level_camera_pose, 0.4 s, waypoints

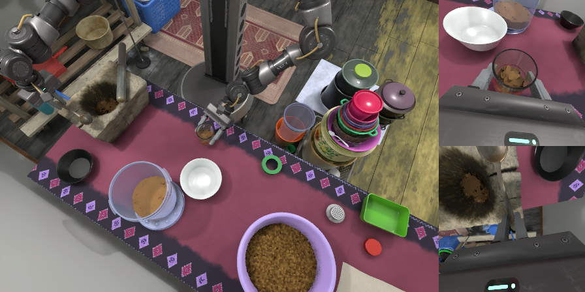R -573 722 431, 0 100 0, -49 0 -87, 13. L -58 845 360, -58 53 -62, -73 0 68, 69. Base. Camera 1614, 0 94 35, 100 0 0
R357680358500600500451500413013 L486711340442553438427500568069 B500500500

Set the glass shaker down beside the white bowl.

R357688358500600500451500413000 L485717340442553438427500568059
